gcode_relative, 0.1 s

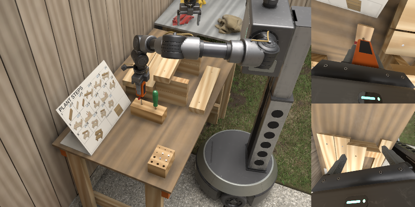R 431 -289 312, 0 0 -100, -97 -22 0, 106. L 620 195 181, 0 0 -100, -25 -97 0, 42. Base. Camera 319 1454 1338, 13 -70 -70, -98 -17 0

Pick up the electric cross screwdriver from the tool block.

T2 G91 G1 X-0.9 Y7.5 Z20.2 A0.0 B0.0 C0.0 S25.7
